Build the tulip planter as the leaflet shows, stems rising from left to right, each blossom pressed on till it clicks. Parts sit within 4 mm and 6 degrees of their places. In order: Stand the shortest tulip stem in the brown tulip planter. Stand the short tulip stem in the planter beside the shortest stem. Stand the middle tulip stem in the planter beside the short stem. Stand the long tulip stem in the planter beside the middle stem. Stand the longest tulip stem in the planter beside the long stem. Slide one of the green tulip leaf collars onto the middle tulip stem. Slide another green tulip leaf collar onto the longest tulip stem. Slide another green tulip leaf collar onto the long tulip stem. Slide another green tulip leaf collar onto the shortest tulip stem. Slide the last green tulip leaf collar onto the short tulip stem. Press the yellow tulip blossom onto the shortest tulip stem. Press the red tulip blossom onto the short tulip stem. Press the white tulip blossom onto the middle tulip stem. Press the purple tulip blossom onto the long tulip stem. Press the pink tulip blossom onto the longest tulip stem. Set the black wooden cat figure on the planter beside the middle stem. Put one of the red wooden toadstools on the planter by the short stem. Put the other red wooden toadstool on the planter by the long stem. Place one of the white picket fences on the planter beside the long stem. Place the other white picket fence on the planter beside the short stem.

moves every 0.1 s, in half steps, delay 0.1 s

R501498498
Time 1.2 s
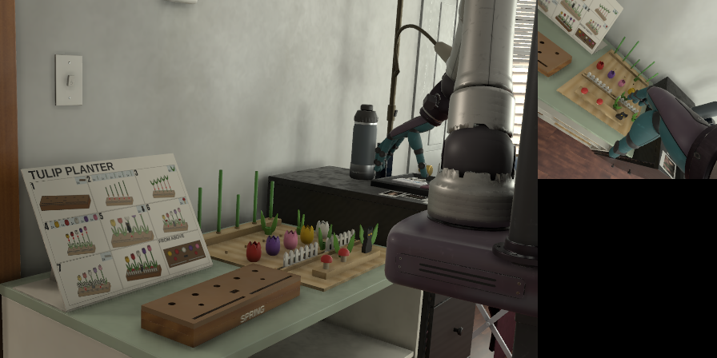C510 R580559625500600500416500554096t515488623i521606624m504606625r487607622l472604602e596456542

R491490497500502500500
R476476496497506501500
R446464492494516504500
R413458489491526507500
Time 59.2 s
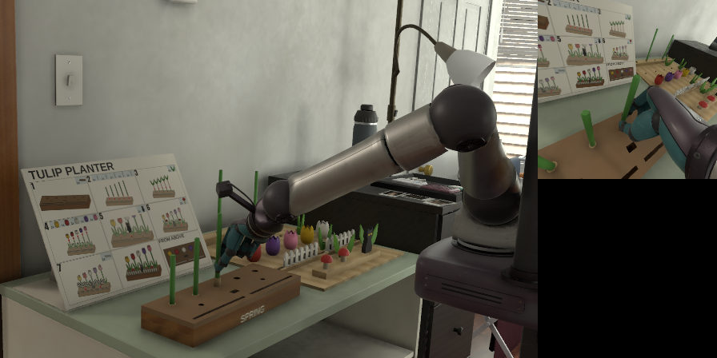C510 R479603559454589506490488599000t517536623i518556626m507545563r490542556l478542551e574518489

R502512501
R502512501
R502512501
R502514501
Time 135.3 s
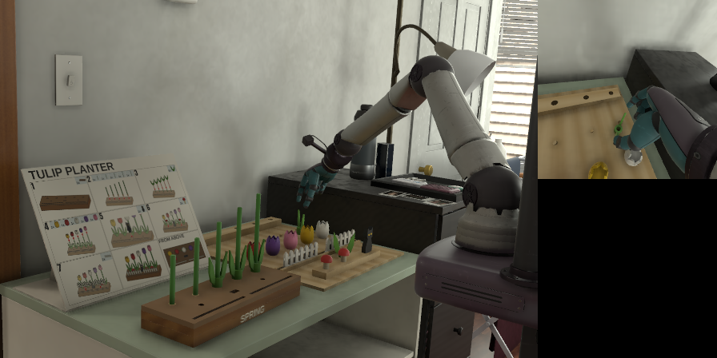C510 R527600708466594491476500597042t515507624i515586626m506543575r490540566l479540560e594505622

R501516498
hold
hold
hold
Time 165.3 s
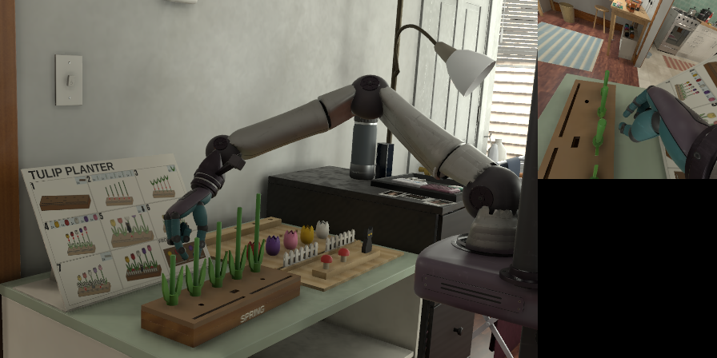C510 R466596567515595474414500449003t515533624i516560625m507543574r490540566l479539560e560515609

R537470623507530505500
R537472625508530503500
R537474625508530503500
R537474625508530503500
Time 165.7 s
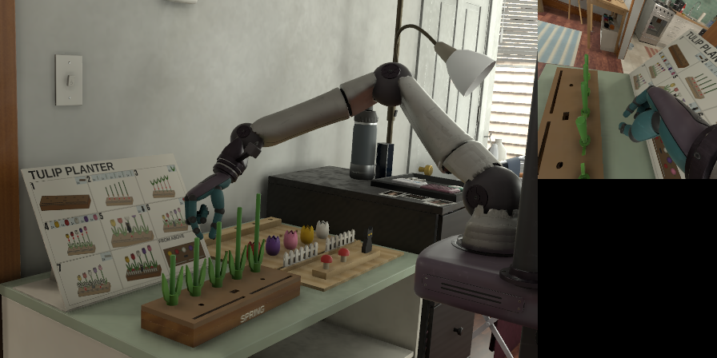C510 R471592586510597476407500463003t515533624i516560625m507543574r490540566l479539560e572508613

R539474624508532503500e562476517
R542476623508532501500e559474512
R542476621508534501500
R541478614508532501500
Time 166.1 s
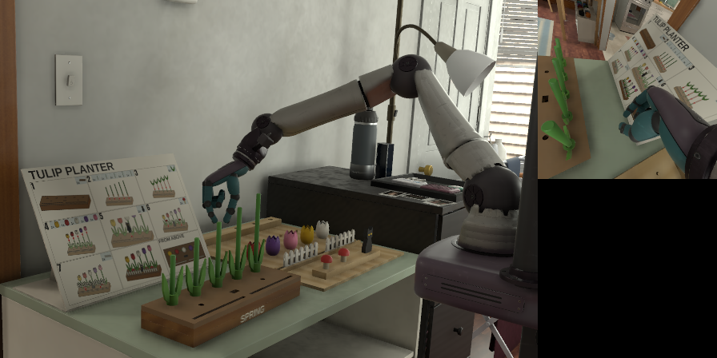C510 R477588607504598479402500481003t515533624i516560625m507543574r490540566l479539560e582503616

R533480594508526501500
R524484570506516500500
R515490541
hold
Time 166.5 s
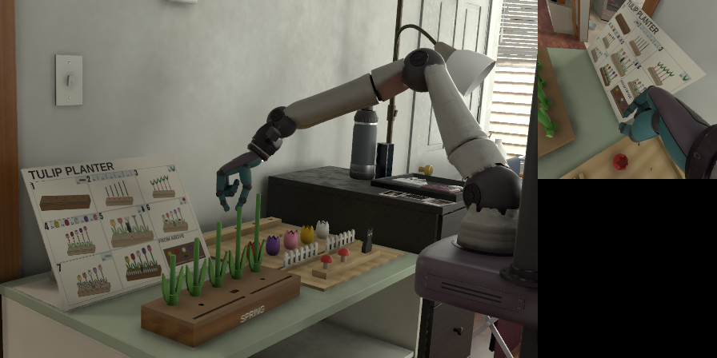C510 R481585621501598482400500493003t515533624i516560625m507543574r490540566l479539560e587500615

R504498506500502500500
hold
hold
hold
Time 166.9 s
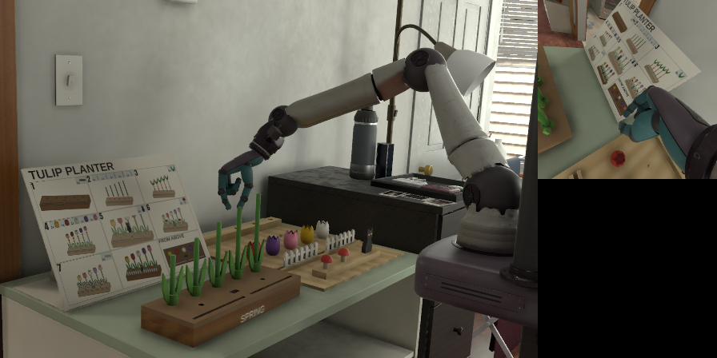C510 R482585622501598482400500494003t515533624i516560625m507543574r490540566l479539560e587500615

hold
hold
R501500496
hold
hold
R501498498
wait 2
B496500500
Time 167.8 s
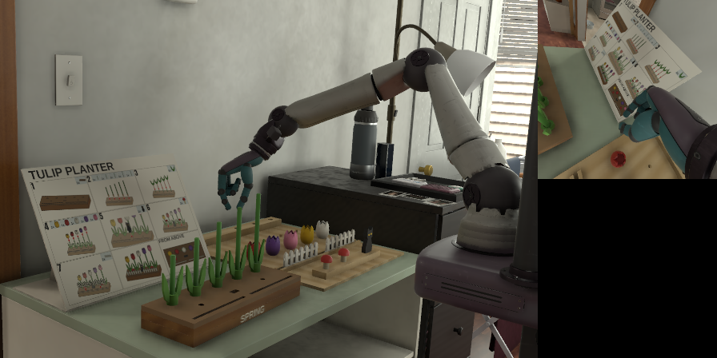C510 R481585621501598482400500494003t515533624i516560625m507543574r490540566l479539560e587500615

B484500500
B468499499
B454498499
B446498499
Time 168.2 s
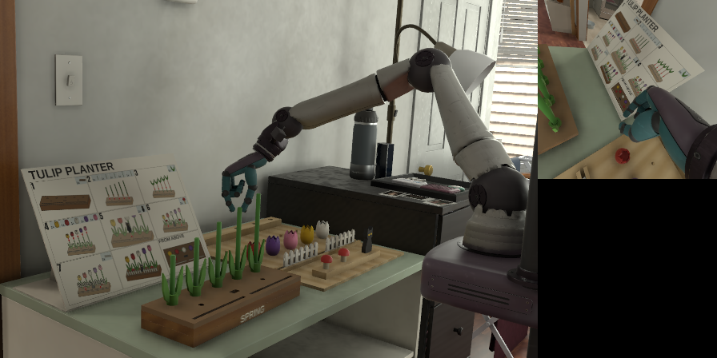C510 R491585615501598482400500494003t515533624i516560625m507543574r490540566l479539560e597500608

B444499499
B450499499
B461499500
B476499500
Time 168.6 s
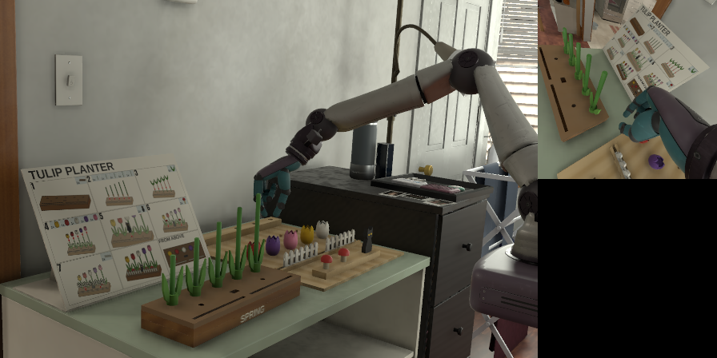C510 R509585603501598482400500494003t515533624i516560625m507543574r490540566l479539560e614500597

hold
hold
hold
hold
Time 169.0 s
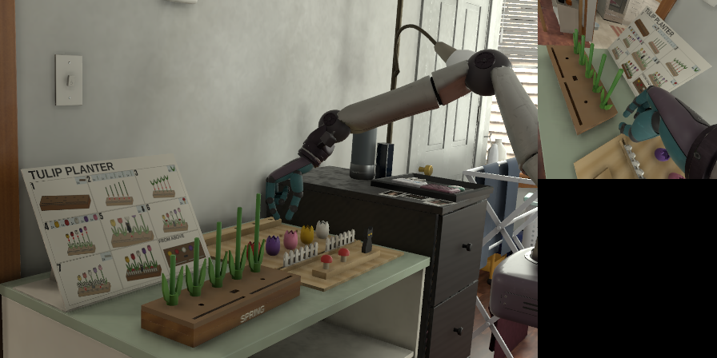C510 R510585602501598482400500494003t515533624i516560625m507543574r490540566l479539560e615500595

hold
hold
hold
hold
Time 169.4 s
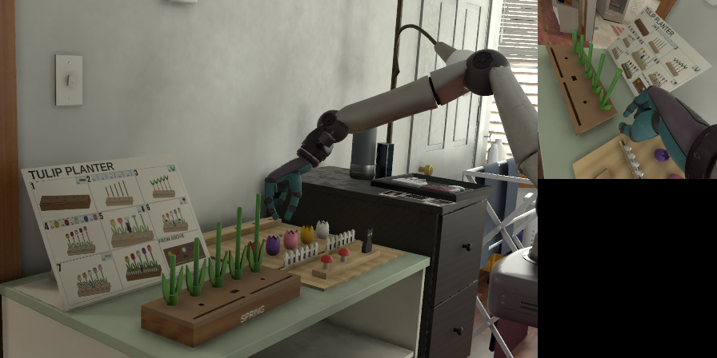C510 R510585602501598482400500494004t515533624i515561625m507543574r490540566l479539560e616500595

Ri500501501
Rt500492502i500511502m499500508
Rt500476503i500525503m498506527
Rt500463501i505531501m497532546
Rt500464497i505533497m498554540
Ri506521496m501552521
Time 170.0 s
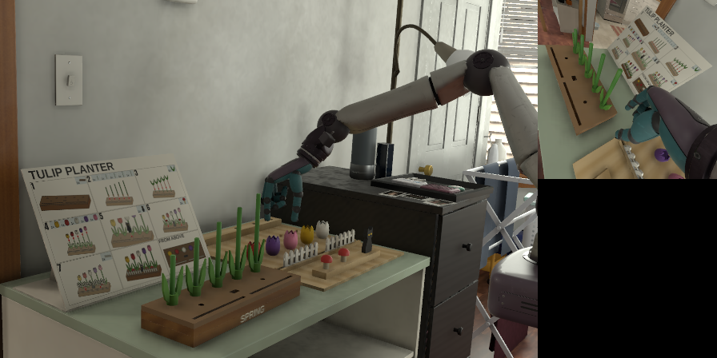C510 R510585602501598482400500494056t515504627i518589628m502561615r490540566l479539560e616500595

Ri505512497m504530503
Rm503514499
hold
R504500508500502500500t501509501i500491501m500489500
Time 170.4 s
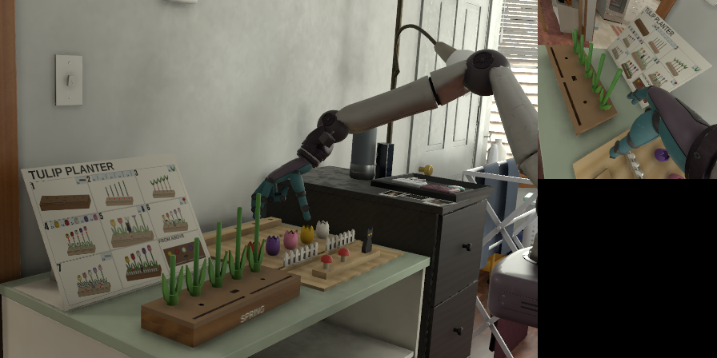C510 R510585602501598482400500494096t514488623i524606624m506605625r490540566l479539560e616500595

R510504527502506501500t501515501i500488501m500487500
R518508557504512501500t500514500i500487500m500488500
R527512592506520500500t500512500i500488500m500488500
R533514618506528500500t500513500i500487500m500488500
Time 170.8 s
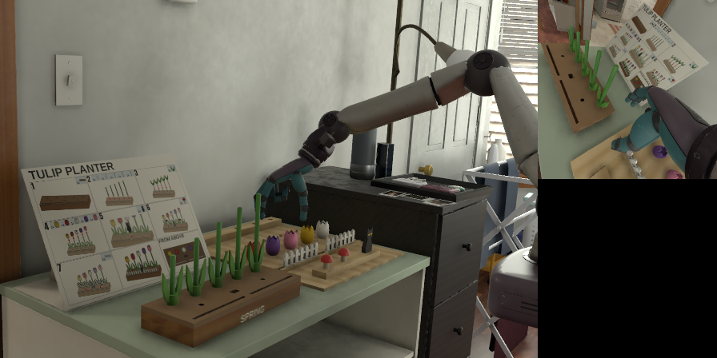C510 R512587610500599483400500500070t515505624i524590625m506589625r490540566l479539560e617501596

R535516631509534499500t500507500i500487500m500488500
R537518636509534499500t500505500i500495500m500495500
R535518637511534500500t500503500i500496500m500496500
R532520638509534499500t500504500
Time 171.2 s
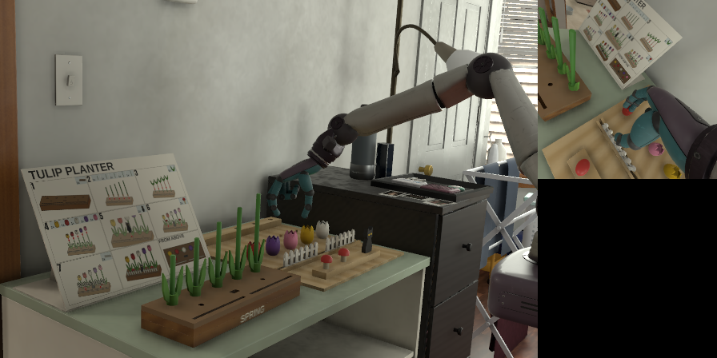C510 R518590632498599488402500519050t515513624i524579625m506579625r490540566l479539560e618503599

R532520638510532497500t500502500
R531524636510532497500t500501500
R533528635510532497500t500501500
R534532633510534497500
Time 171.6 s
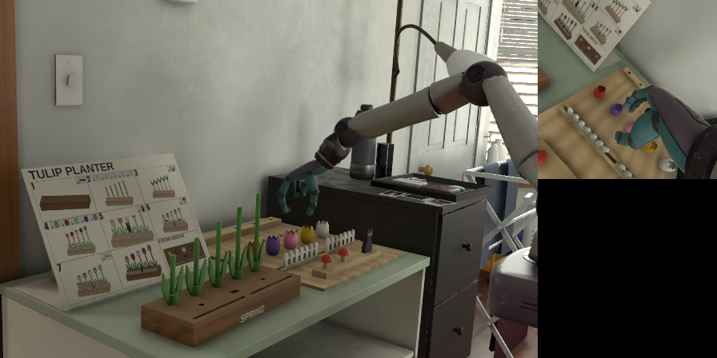C510 R522593653498600493406500535047t515516624i524577625m506577625r490540566l479539560e616509603

R537536631510534497500
R535540623510534497500
R531542604508530496500
R524540578508522496500
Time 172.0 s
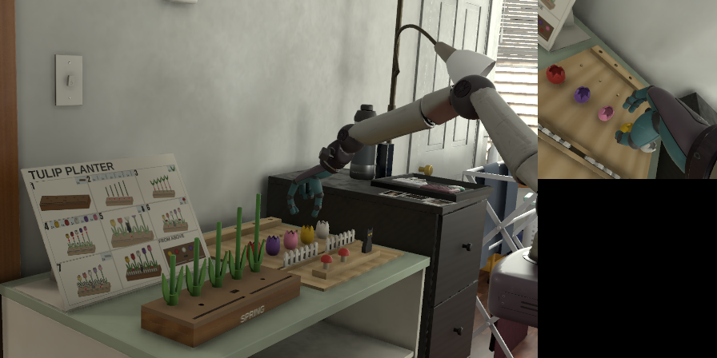C510 R528601678499600498416500555046t515516624i524577625m506577625r490540566l479539560e612517607

R515534543
R509526518
R503516503
R500510500
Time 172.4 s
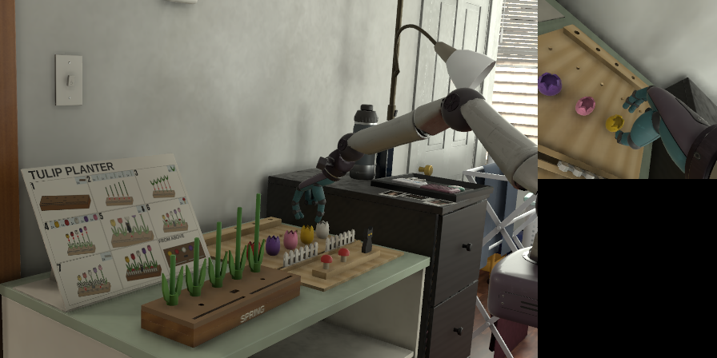C510 R530606684500600500419500559046t515516624i524577625m506577625r490540566l479539560e610522608

hold
R501500498
hold
hold
hold
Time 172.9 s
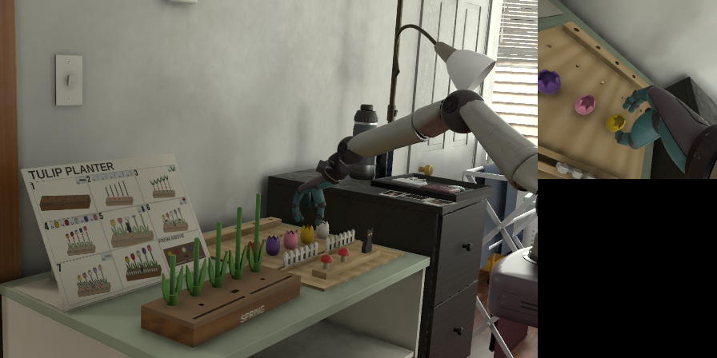C510 R530607684500600500419500559046t515516624i524577625m506577625r490540566l479539560e610522609

R501516498
R501534498
R501548498
R501548498
R501532498
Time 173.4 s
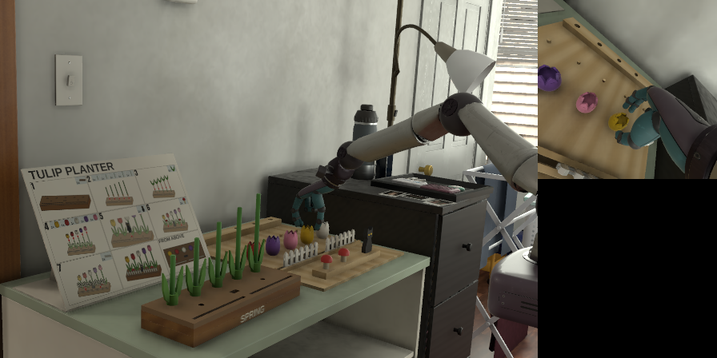C510 R530613684500600500419500559046t515516624i524577625m506577625r490540566l479539560e609525610

hold
hold
Rt500505500i500495500m500495500
hold
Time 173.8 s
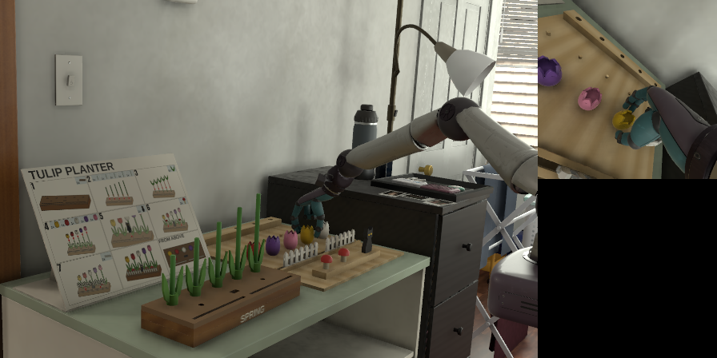C510 R530615684500600500419500559045t515516624i524577625m506577625r490540566l479539560e609527610

Ri500495500m500495500
Rt500504500i500495500m500495500
Rt500504500i500495500m500495500
Ri500495500m500495500
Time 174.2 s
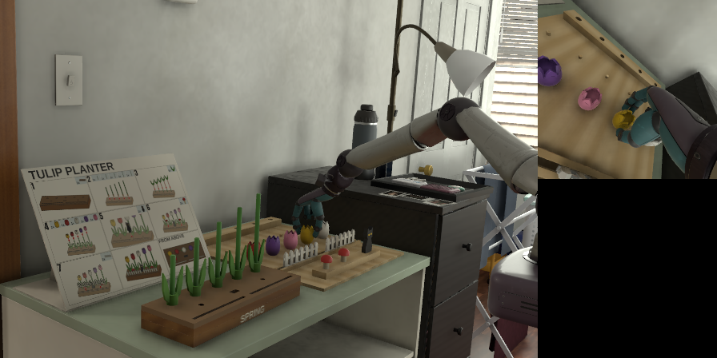C510 R530615684500600500419500559034t515522624i524570625m506570625r490540566l479539560e609527610

Rt500506499i499497499m500497499
Rt501519495i499492498m500492497r500501498l500501498
Rt503532489i498486495m499487494r500500497l501500497
Rt503533488i498484495m499485494r500500497l501500497
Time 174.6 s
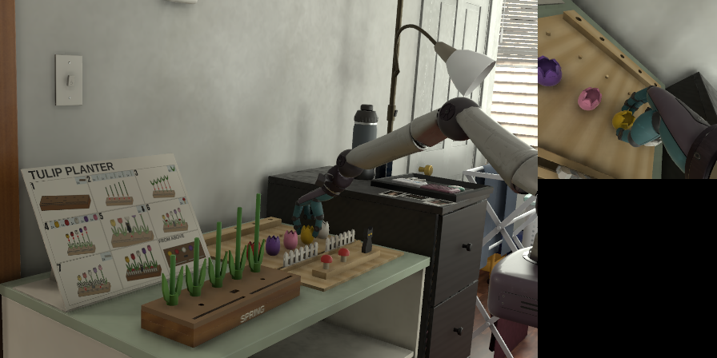C510 R530615684500600500419500559030t515523624i524569625m506568625r490541565l479539558e609527610

Rt503533488i498482495m499484494r500500497l501500497
R501492498t502525492i498486496m500487495r500500497
R501486498t502523493i499487497m500489496r500500497l500500498
R501480498r500500497l500500498
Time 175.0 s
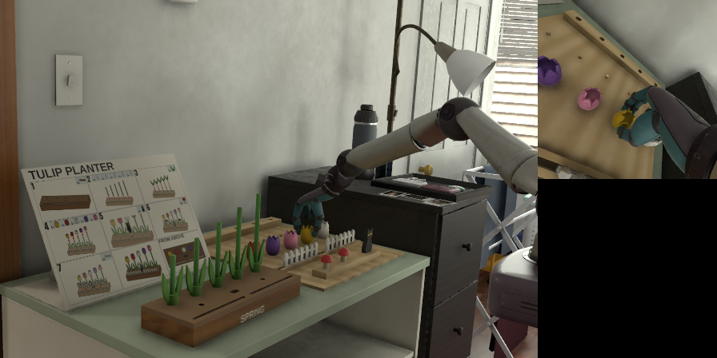C510 R530615684500600500419500559029t516524624i524569625m506568625r490540560l479539555e609526610

R503478499t501523493l500500498
R503482499r500501497l500501498
hold
hold
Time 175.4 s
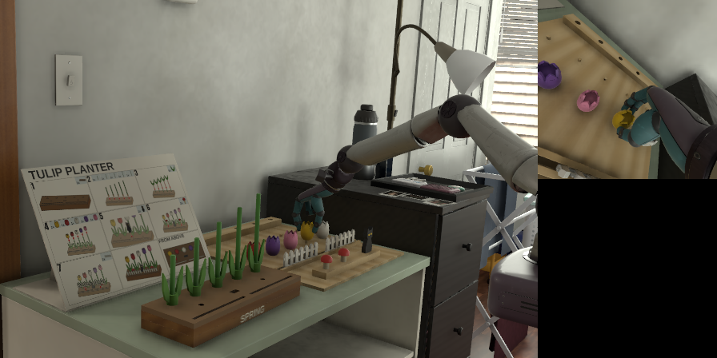C510 R530612684500600500419500559029t515524624i524569625m506568625r491541557l479540552e609525610

R501498498r499501499l500501499
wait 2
R498476493r500502499l500501499
R493454485
R476428464
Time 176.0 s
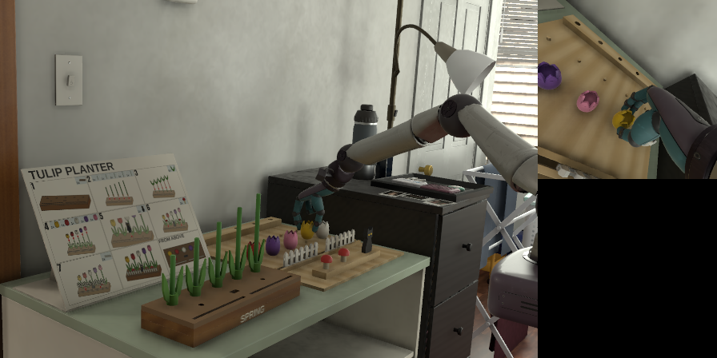C510 R530609683500600500419500559029t515524624i524569625m506568625r490543556l478542551e609523609

R460418439
R441422416
R431436400
R426452389
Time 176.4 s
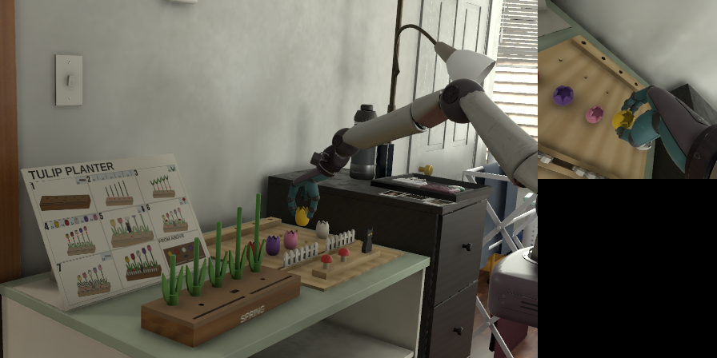C510 R523598673500600500419500559029t515524624i524569625m506568625r490543556l478542550e605512600

R423460386
R424464384
R426466383498500499500
R430466380
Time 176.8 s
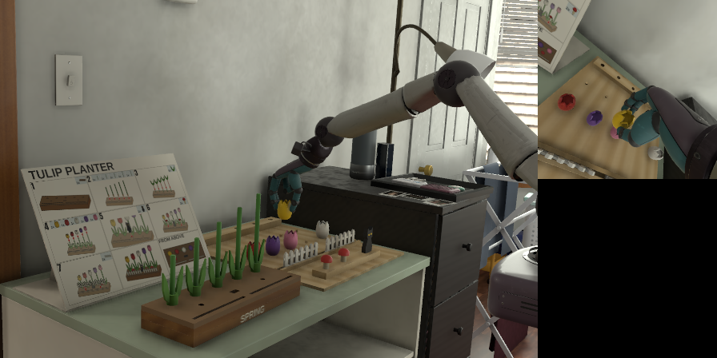C510 R508591652500600500419500559029t515524624i524569625m506568625r490543556l478542550e597504588

R432464379498498499500e466472435
R435464378
R437464378500498500500
R439462377500496500500
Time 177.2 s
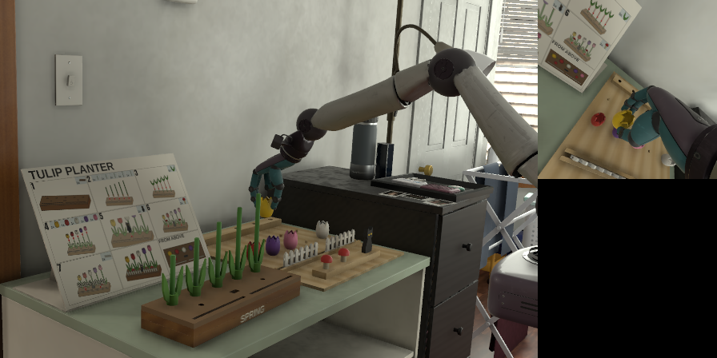C510 R497585631500600500419501559029t515524624i524569625m506568625r490543556l478542550e592499576

R439462377
R442460376499496502500
R444462376
R444462375497496501500
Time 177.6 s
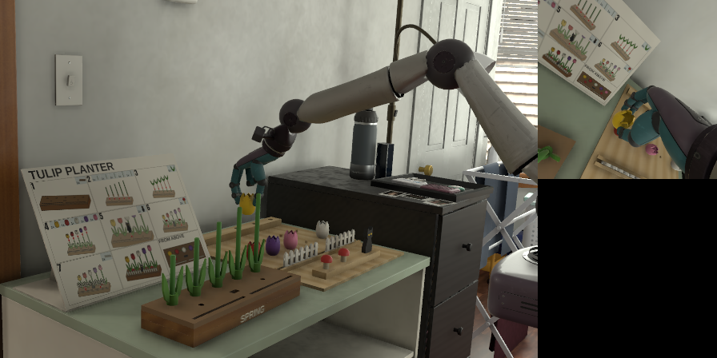C510 R486579610500600499418500557029t515524624i524569625m506568625r490543556l478542550e588496565

R447464373
R449468372
R452470371500498500500
R453476369500496500500
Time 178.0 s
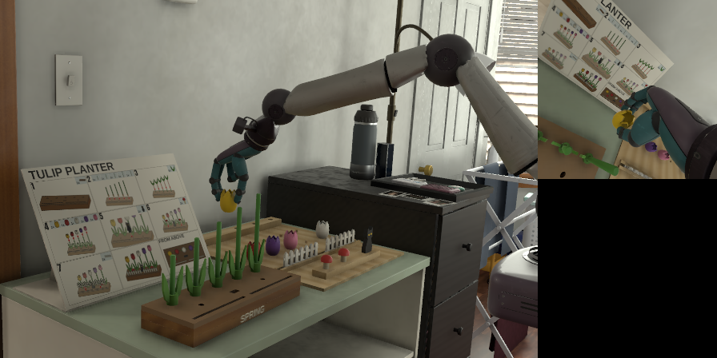C510 R478574591500600498417501556029t515524624i524569625m506568625r490543556l478542550e584495554

R453478369
R455486368t502523493i497486496
R458490367
R463496364499498502500
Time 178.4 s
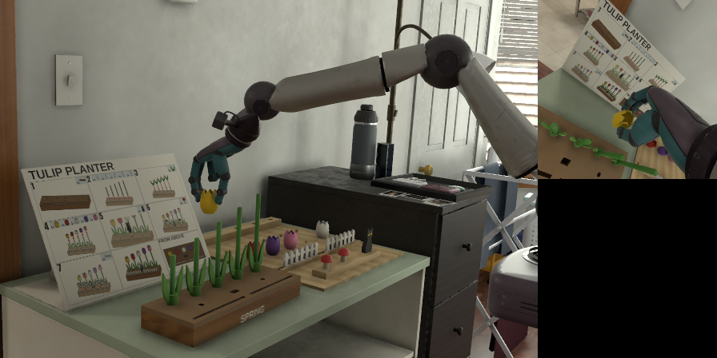C510 R469571566500600499416501554029t515524624i523569625m506568625r490543556l478542550e579498543

R465502363
R467510364
R468518368
R474530387
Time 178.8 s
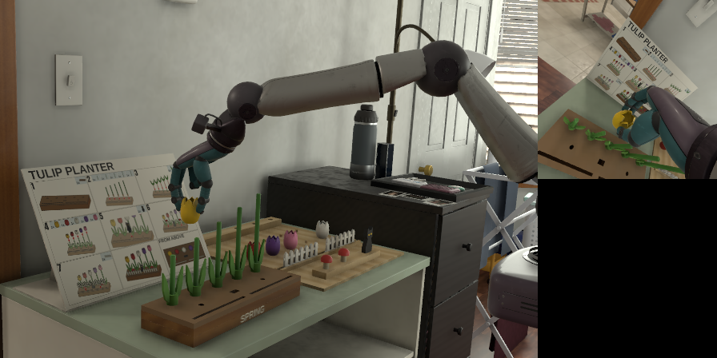C510 R462572543499600498416500554029t515524624i523569625m506568625r490543556l478542550e575502532

R482538413
R490538450
R498530476
R502518494
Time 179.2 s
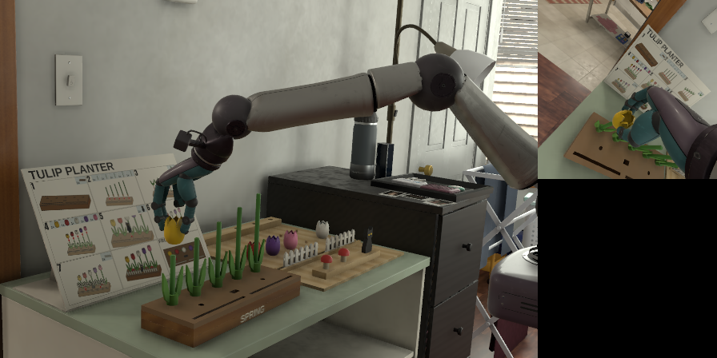C510 R460578532499600498416500554029t515524624i523569625m506568625r490543556l478542550e572507526

R504512499
hold
hold
R502498501
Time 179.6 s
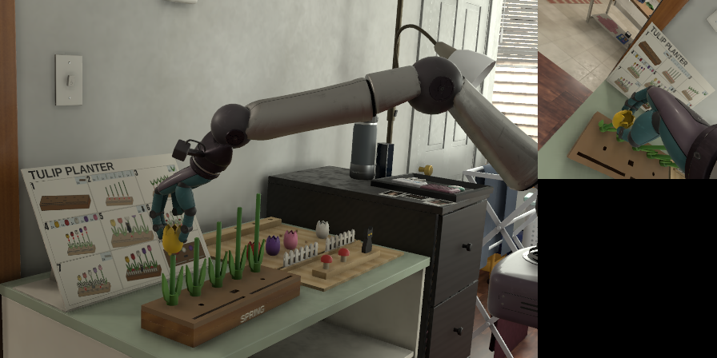C510 R460580532499600498416500554029t515524624i523569625m506568625r490543556l478542550e571507526

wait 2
Rt501523493i499486496
hold
R504496501
hold
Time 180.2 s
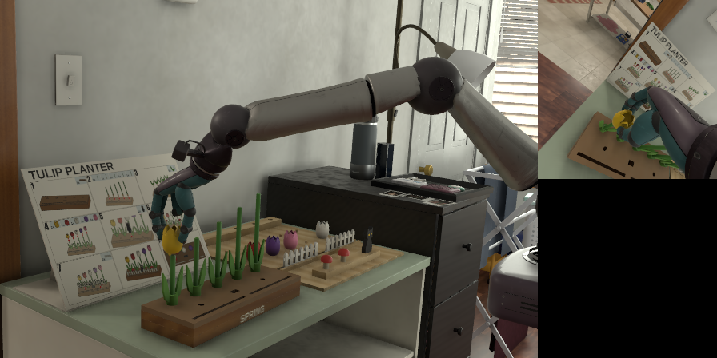C510 R460580532499600498416500554029t515524624i523569625m506568625r490543556l478542550e571507526

hold
R504498501500498500500
R506502500502496501500
R506504500
hold
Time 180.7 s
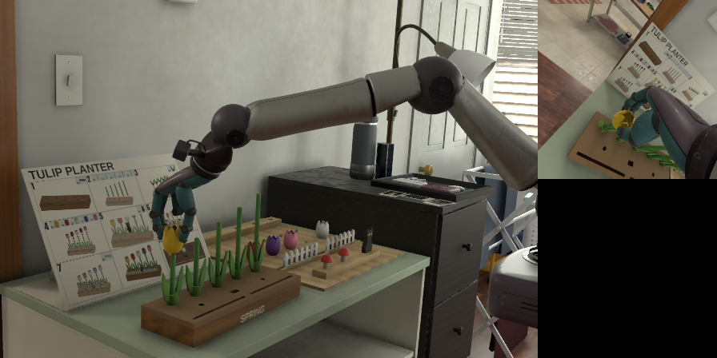C510 R460581532499600499415500553029t515524624i523569625m506568625r490543556l478542550e572507526

R504504499
R502506501
R502510501
R502512501
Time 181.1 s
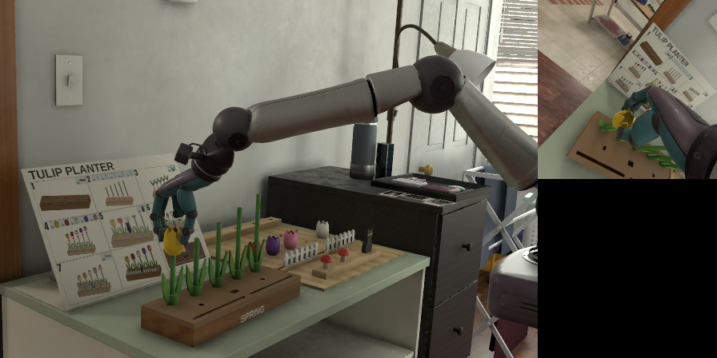C510 R460582532499600499415500552029t515524624i523569625m506568625r490543556l478542550e572507526

R504512501
R504512499
R504512499
hold
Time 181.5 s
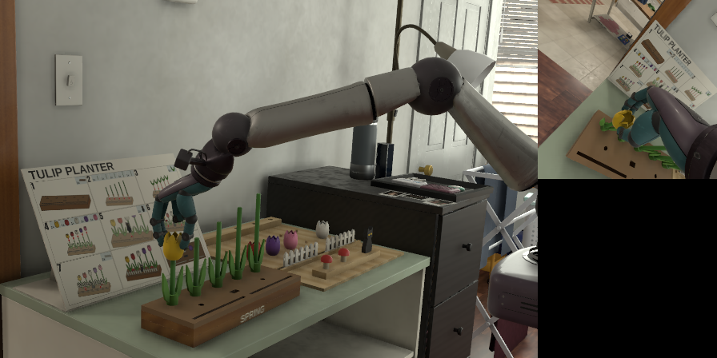C510 R460585532499600499415500552029t515524624i523569625m506568625r490543556l478542550e571508526

hold
hold
R502508501
R502516501
